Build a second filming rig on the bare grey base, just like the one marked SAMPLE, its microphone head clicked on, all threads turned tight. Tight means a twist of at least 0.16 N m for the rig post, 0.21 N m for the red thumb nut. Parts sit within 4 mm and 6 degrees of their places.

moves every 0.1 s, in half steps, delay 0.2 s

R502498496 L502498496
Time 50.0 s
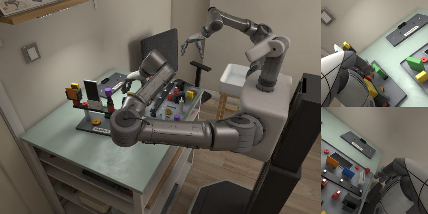C538 R547653576500600500411500545104t509490633i525612635m507613635r489613631e650627588 L471664488500600500589500455104t509510633i525388635m506387635r489387631e472634392

hold
Rr500489501
Rr499455493
Ri501500500r499437468
Rr500448443
Rr500477450
Rr501496474
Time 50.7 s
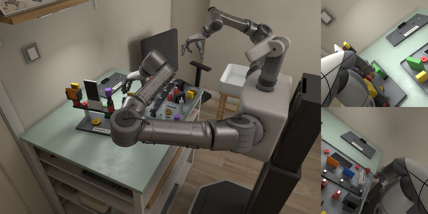C538 R547654575500600500411500545104t509490633i526612635m507613635r488547598e650627588 L471664488500600500589500455104t509510633i525388635m506387635r489387631e472634392

Rr501500492
Rr501500498
R504510497500508500500
R505528496500518500500t500502501i500499500
R508556493500534500500t501506501i500496501m500496500
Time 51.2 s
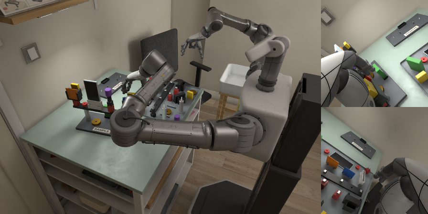C538 R547654576500600500412500547104t509490633i526612635m507613635r489543571e650626588 L471664488500600500589500455104t509510633i525388635m506387635r489387631e472634392

R512582491502548501500t501509501i500493500m500493500
R514604492502556501500t502510500i500491500m500490500
R512616491500558500500i500490500m500490500
R512622491500558500500i500490500m500489500
R512622491501560498500t500502499i500489500m500489500
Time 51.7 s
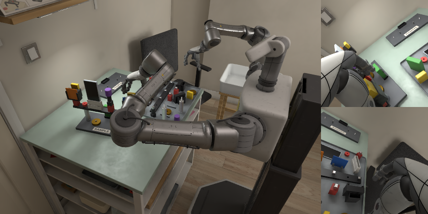C538 R550678574500600499439500580083t511502635i526601635m506602635r489543571e645634591 L471663488500600500589500455104t509510633i525388635m506387635r489387631e472634392

R513616489501558498500t501505500i500490500m500489500
R511606488503556499500t501509500i500496500m500495500e430574507
R510584490503548499500t502510500i500497500m500496500e441544504
R508556493501534498500t500511500i499493499m500494499r500500499e456520501
R507530495501520498500t500499500i500499500m500498500r500501500e472506501
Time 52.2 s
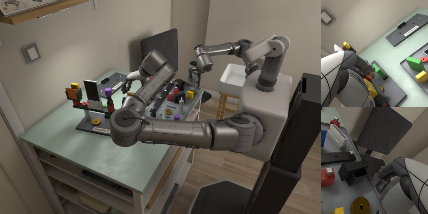C538 R553707572499600500486500599063t512511634i526589636m506589635r489543571e629653594 L471663488500600500589500455104t509510633i525388635m506387635r489387631e472633392

Rt500499500i500501500r500500501
Rt500499500r500500501
Rt500502500
hold
hold
hold
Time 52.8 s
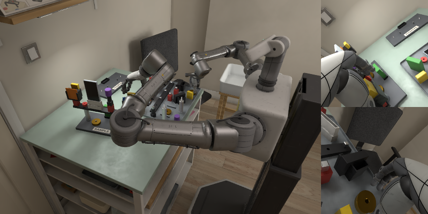C538 R553711572500600500495500600057t513514634i525588635m506587635r489544572e626653594 L471664488500600500589500455104t509510633i525388635m506387635r489387631e472634392

R500496496
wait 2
R501500498
R501510498e494500499
R501522498e493494501
R501526498e493496501
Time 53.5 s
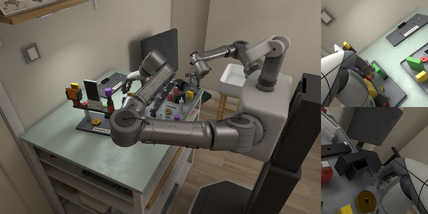C538 R553712572500600500495500600057t513514634i525588635m506587635r489544572e626653594 L471663488500600500589500455104t509510633i525388635m506387635r489387631e472634392

R501522498e496506500
R501512498e496512498
hold
hold
Rt500502500i500498500m500498500
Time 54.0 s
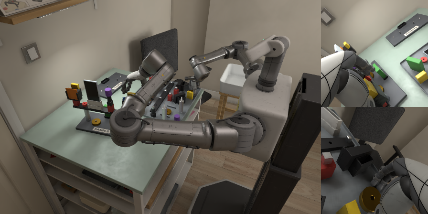C538 R553717572500600500495500600057t513514634i525588635m506587635r489544572e625653594 L471663488500600500589500455104t509510633i525388635m506387635r489387631e472633392

Rt501505500i500495500m500495500
Rt501508500i500492500m500492500
Rt502510500i500490500m500490500
Rt501509500i500495500m500495500
Rt500504499i500498499m500498499r500500499
Rt501515497i499493499m500494498r500500497
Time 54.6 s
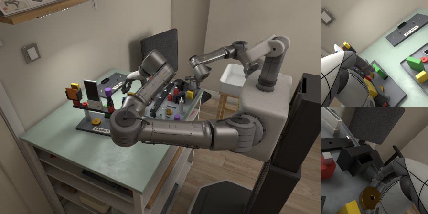C538 R553717572500600500495500600044t514520634i526580635m506579635r489544571e625653594 L471664488500600500589500455104t509510633i525388635m506387635r489387631e472634392

Rt502526493i499487497m500488496
R501494498t502529492i498485497m500486495r500500497
R501480498t503530491i498483496m500484495r500500497
R499466497t503530492r500500497
R499458497500500500500t502530492r500500497e495470502
R502462496t503530491r500501497e496464503
R502474496t503530491r500501497e496476500
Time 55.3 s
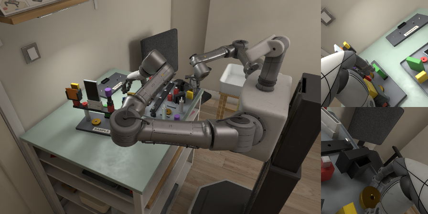C538 R553713572500600500495500600041t514522634i526579635m507578635r489544566e625650595 L471664488500600500589500455104t509510633i525388635m506387635r489387631e472633392

Rt503530491r500501497e497494501
Rt503530491r500501497
Rt503530491
Rt503530491r500501499 L500498496
Rt503530491r500501499 L493486483
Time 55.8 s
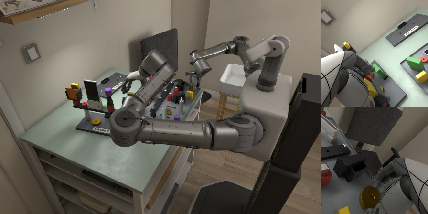C538 R553709572500600500495500600041t514522634i526579635m507578635r489545561e625647595 L471664488500600500589500455104t509510633i525388635m506387635r489387631e472633392

Rt503530491 L486472467
Rt503530491 L478460449
Rt503530491 L469454433
Rt503530491 L462454420
Rt503530491 L459462413
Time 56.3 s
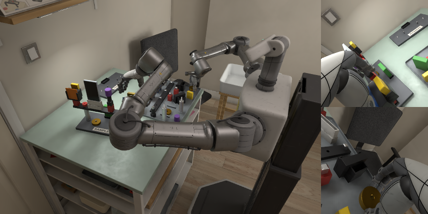C538 R553709572500600500495500600041t514522634i526579635m507578635r489546560e625647595 L465655477500600500589500454104t509510633i525388635m506387635r489387631e473630382

Rt503530492 L459476409
Rt503530492 L457490408
Rt503530491 L455504407
Rt503530491 L455516407e537504411
Rt503530491 L458526411
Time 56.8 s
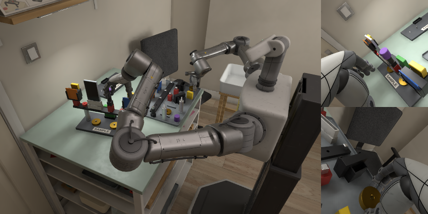C538 R553709572500600500495500600041t514522634i526579635m507578635r489546560e625647595 L455651456500600500589500454104t509510633i525388635m506387635r489387631e480629358

Rt503530491 L460532414
Rt503530491 L464538421
Rt503530491 L466538429
Rt503530492 L475532445
Rt503530492 L484522462
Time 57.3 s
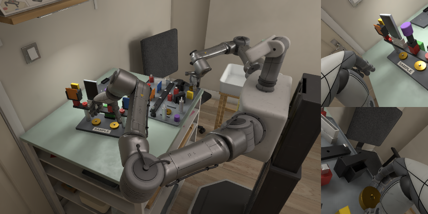C538 R553709572500600500495500600041t514522634i526579635m507578635r489546560e625647595 L444660434500600500589500454104t509510633i525388635m506387635r489387631e491631338

Rt503530491 L493510480
Rt503530491
Rt503530491
Rt503530491
Rt503530491
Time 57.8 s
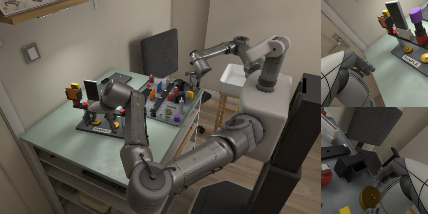C538 R553709572500600500495500600041t514522634i526579635m507578635r489546560e625647595 L441664429500600500589500455104t509510633i525388635m506387635r489387631e494631334

Rt503530492
Rt503530492
Rt503530491 L505498498
Rt503530491
Rt503530491
Rt503530492
Rt503530492
R504496509500502500500t503530491
R510494528500504500500t503530491
